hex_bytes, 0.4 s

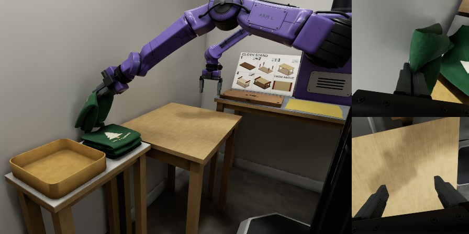R 204 279 1209, 1 100 0, 87 0 -50, 94. L -297 211 825, -79 57 21, 51 81 -29, 7. Base. Camera 1149, 1 34 94, 100 -4 0

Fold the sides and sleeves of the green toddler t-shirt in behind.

8008008008008008000007E18747798128097EFDFD800800800
